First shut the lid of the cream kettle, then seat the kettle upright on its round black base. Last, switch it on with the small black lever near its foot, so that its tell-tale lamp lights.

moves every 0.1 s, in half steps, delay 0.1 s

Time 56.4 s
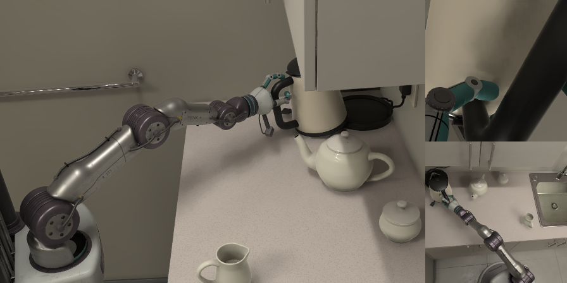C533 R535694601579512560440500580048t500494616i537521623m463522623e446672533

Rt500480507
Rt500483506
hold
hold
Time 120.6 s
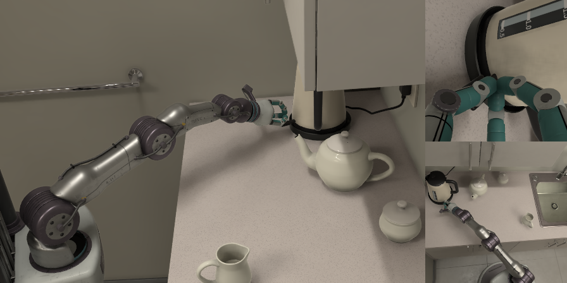C533 R533714602569548554572456446000t500494623i506504622m495503623e448682536

R499518496i497498499
R499516496
R499518496t500507496i492495495m509495494
R499520496t500517489i480488484m521488482
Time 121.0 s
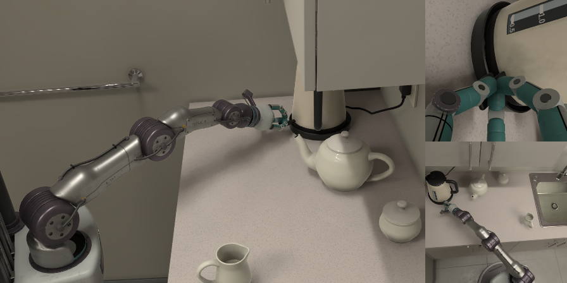C533 R533717602570547554572456446000t500494623i506504622m495503623e448683536

Rt500525480i471483471m530483468
Rt500525480i472484471m530483468
hold
R499498496t500524482i473485473m529483470
R494484493t500507496i487492491m515491489
R489466489t500470508i524514508m480512507
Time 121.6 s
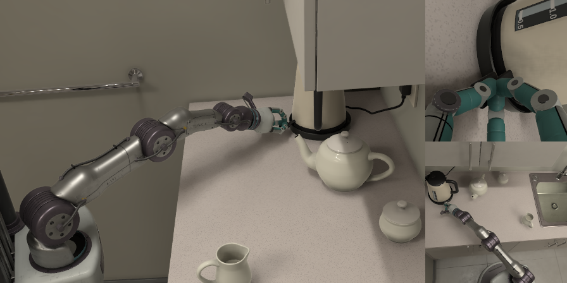C533 R533719602570548554572456446000t500496622i504502621m496502622e448682536

R476446479t500442503i549528505m450529503
R463438469i553531501m450529502
R452434461t500462494i538522495m460523495
R449434458t500482495
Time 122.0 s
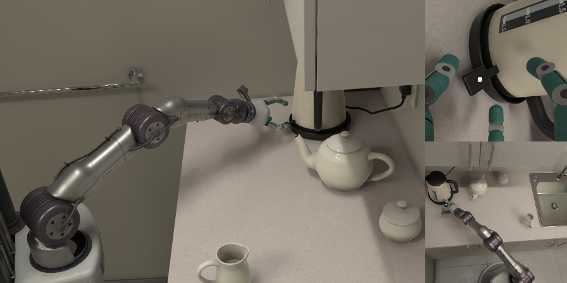C533 R527708597570547554572456446097t500443627i548528627m454527628e442664531

R449438456
R451442457t500497499
R460452465
R470464473t500501500
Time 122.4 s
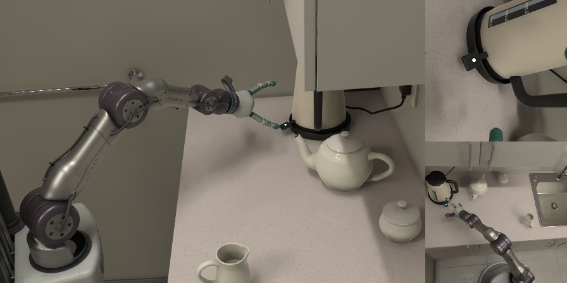C533 R517696589570547554572456446119t500430623i559534623m441534623e434649525

R485480483
hold
hold
R499500498
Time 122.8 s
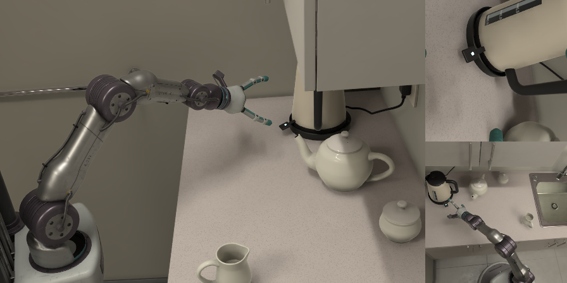C533 R514693587570547554572456446119t500431623i559534623m441534623e432647523

hold
hold
hold
hold
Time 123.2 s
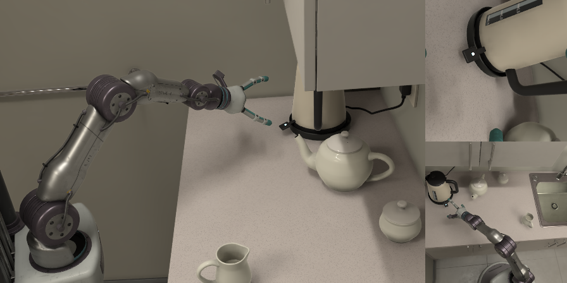C533 R514693587569548554572456446119t500431623i559534623m441534623e432647523

hold
hold
hold
hold
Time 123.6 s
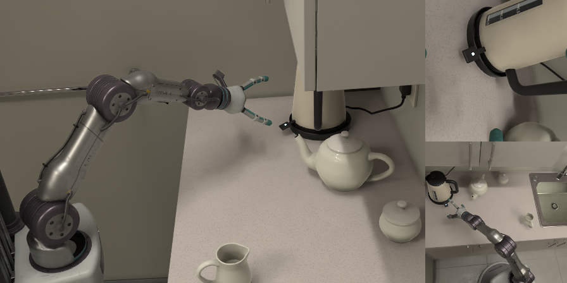C533 R514693587569548554572456446119t500431623i559534623m441534623e432647523

done
